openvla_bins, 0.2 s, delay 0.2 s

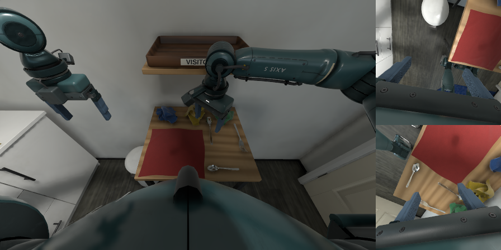R 69 -12 441, -1 64 77, -71 -55 44, 80. L -305 -29 379, 0 67 74, 100 0 0, 110. Base. Head 0 48. Camera 536, 0 -67 -74

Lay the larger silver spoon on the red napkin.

129 133 134 130 145 148 174 128 128 128 128 128 128 255 128 128 128 128 128
